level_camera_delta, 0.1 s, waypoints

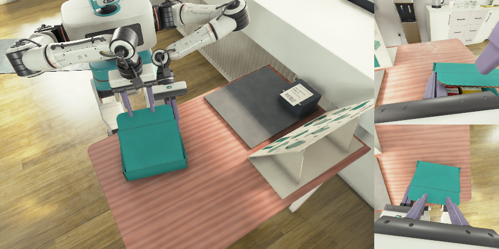R -168 644 545, 0 100 0, -97 0 -25, 60. L -59 748 536, 19 62 -76, -93 -14 -34, 2. Base. Camera 1608, -2 80 60, 100 3 0

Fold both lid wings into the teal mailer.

R502518500497500499500 L500499499499501498516 B500500500
